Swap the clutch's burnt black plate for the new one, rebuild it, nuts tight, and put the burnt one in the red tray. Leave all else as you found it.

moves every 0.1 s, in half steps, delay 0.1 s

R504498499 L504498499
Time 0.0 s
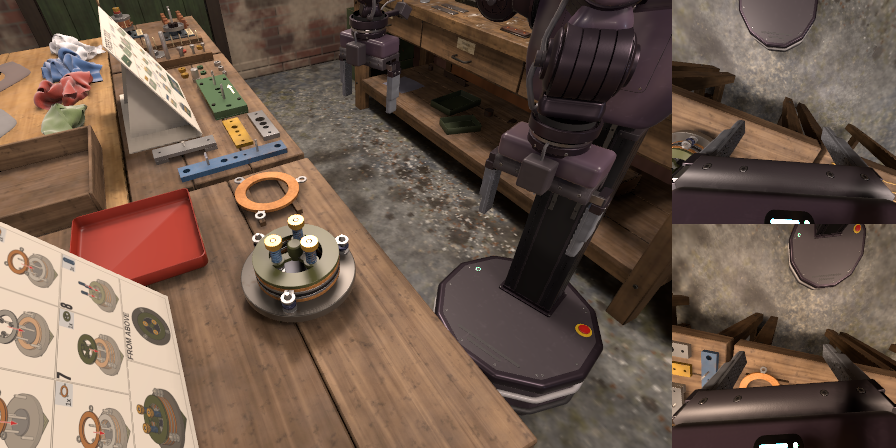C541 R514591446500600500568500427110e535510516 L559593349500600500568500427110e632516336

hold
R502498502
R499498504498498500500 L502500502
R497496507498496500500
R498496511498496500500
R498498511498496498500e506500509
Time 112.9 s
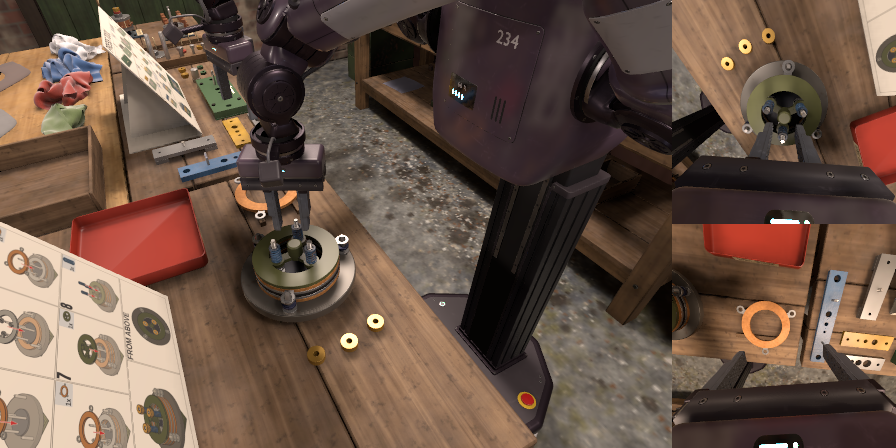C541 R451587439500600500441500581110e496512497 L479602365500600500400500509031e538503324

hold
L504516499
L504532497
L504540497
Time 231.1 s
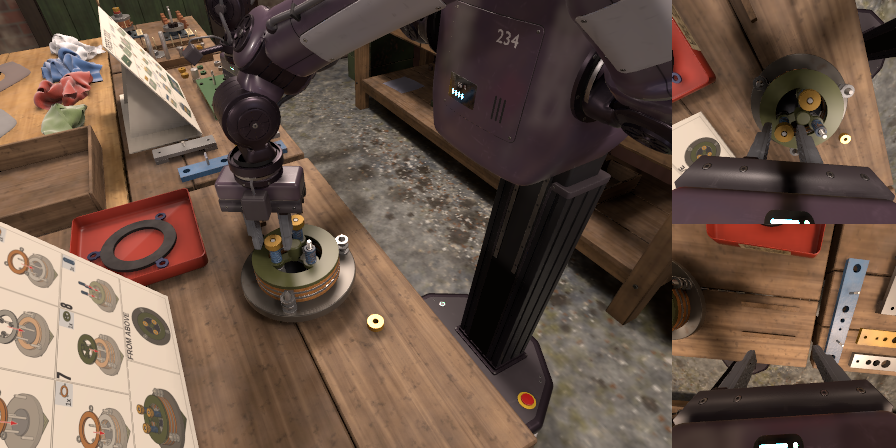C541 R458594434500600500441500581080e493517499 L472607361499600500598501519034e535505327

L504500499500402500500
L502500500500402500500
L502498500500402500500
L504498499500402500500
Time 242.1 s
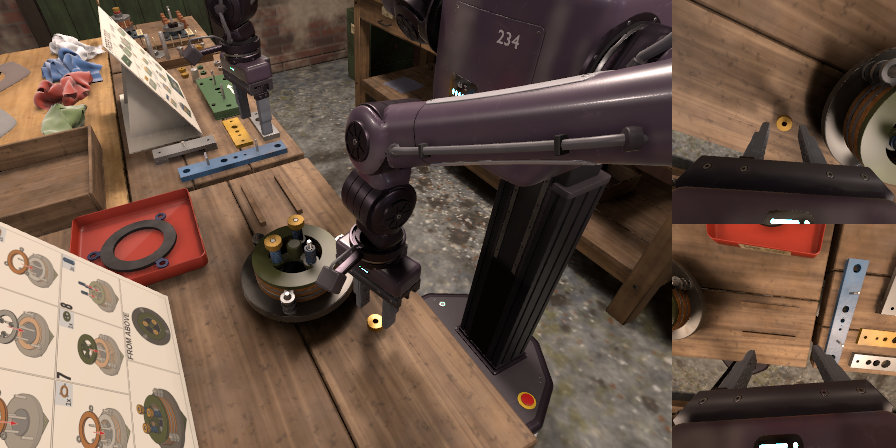C541 R458594434500600500441500581080e493517499 L509626341500600500432500573041e553521292

hold
hold
hold
hold
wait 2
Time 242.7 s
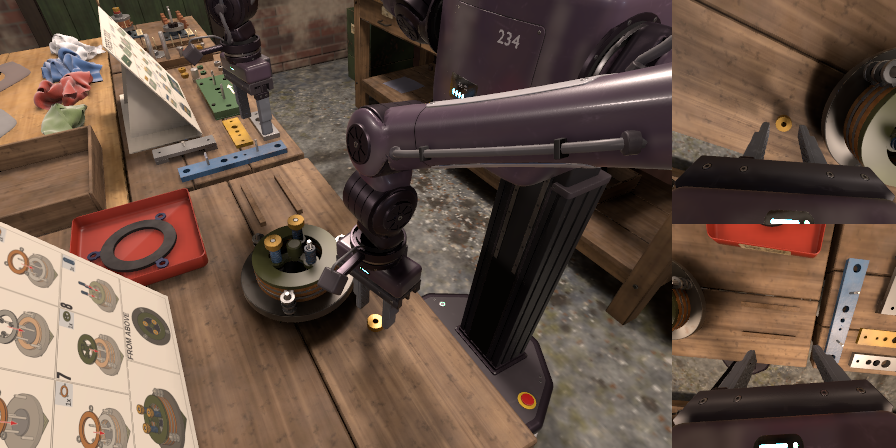C541 R458594434500600500441500581080e493517499 L509626341500600500432500573041e553521292

hold
L502514500
L502530500
L502534500
L502530500
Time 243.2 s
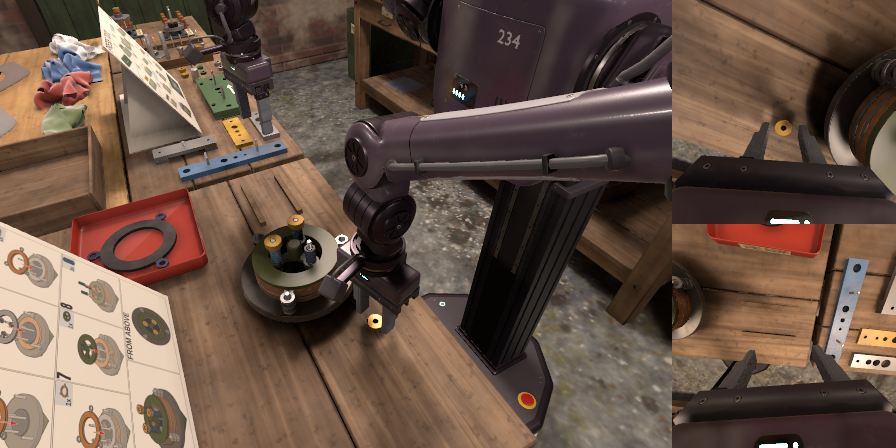C541 R458594434500600500441500581080e493517499 L509631341500600500432500573041e551524292

L502516500
hold
hold
L504498501500500500460
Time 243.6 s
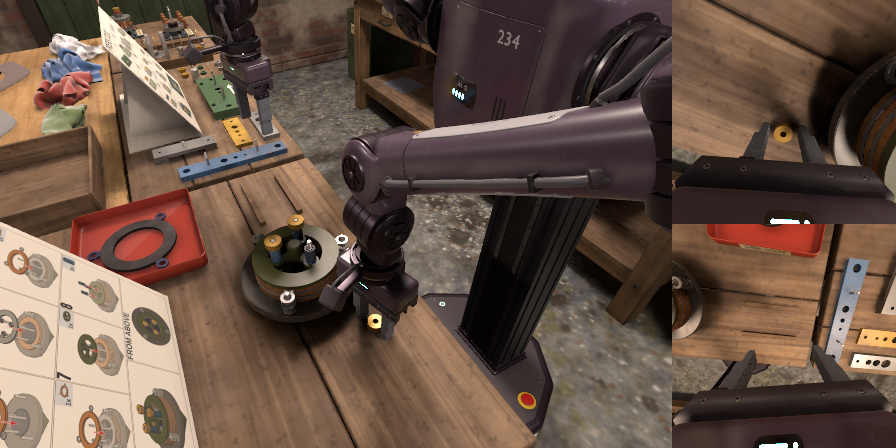C541 R458594434500600500441500581080e493517499 L509633341500600500432500573041e550525292

hold
L502500500
hold
hold
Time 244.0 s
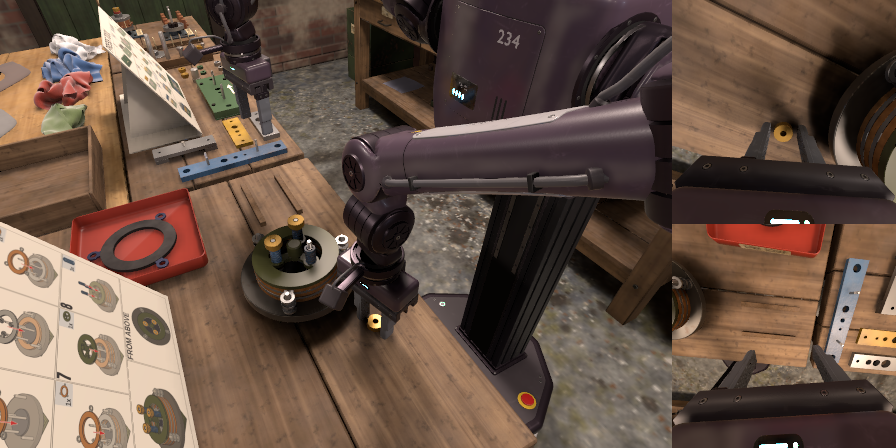C541 R458594434500600500441500581080e493517499 L509633341500600500432500573026e550525292

hold
hold
hold
L502478500500488500500
L502454500500476500500e513476502
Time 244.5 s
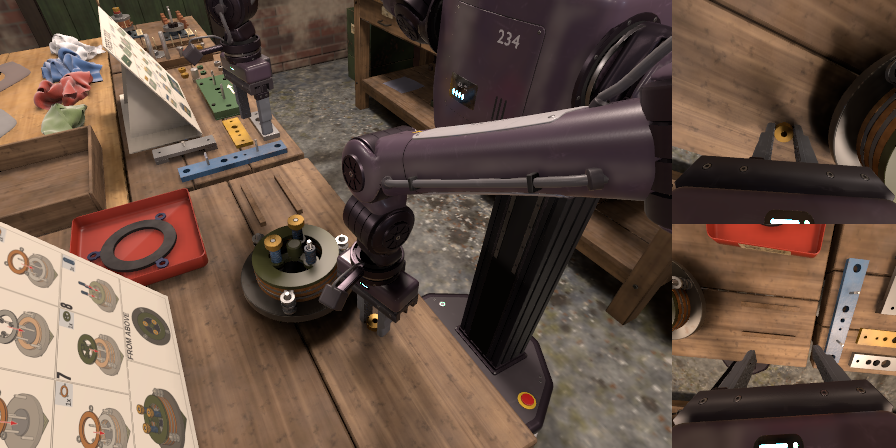C541 R458594434500600500441500581080e493517499 L509630341500600500427500569026e550525292

L504430499500464500500e523464502
L502410500500452500500
L500400502500442500500
L497402505500434498500
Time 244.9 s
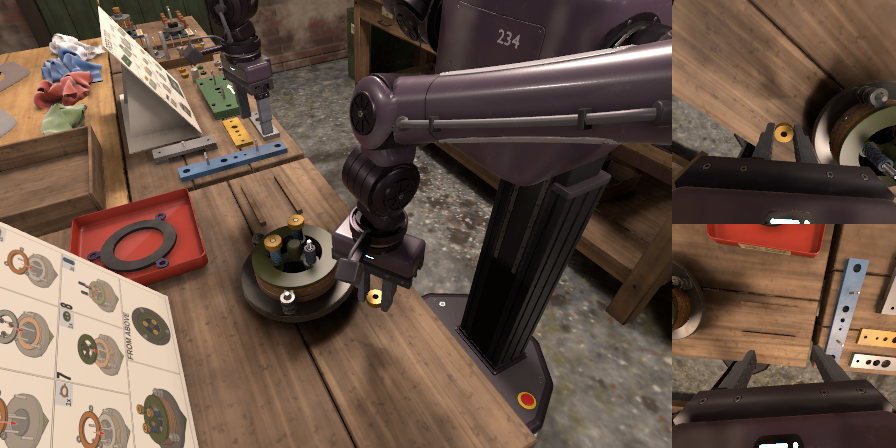C541 R458594434500600500441500581080e493517499 L509613341499600500409499541026e557517291

L486420513500420498500e505456524
L474440522500408498500e488460533
L463464528500404500500e473472538
L458486533500402500500e463482538
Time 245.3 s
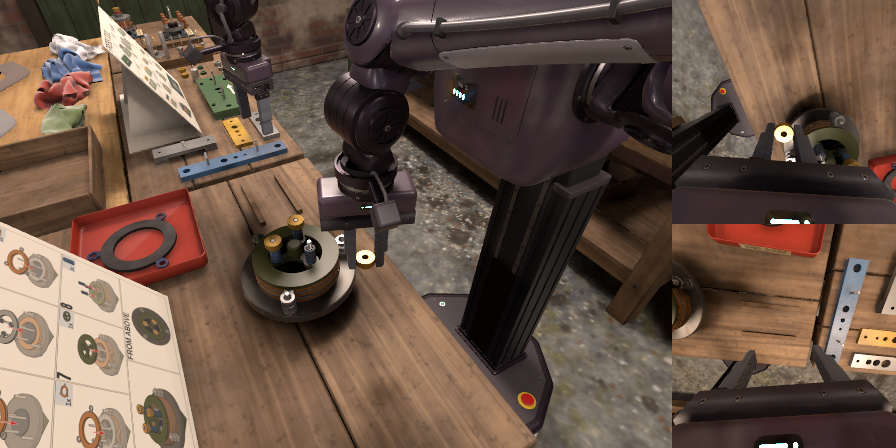C541 R458594434500600500441500581080e493517499 L502599347500600500406500466026e556509297

L458496535500400500500e454500536
L458498535500400500500e454502536
L456498535500400502500e457498541
L458500535500402502500e458508537
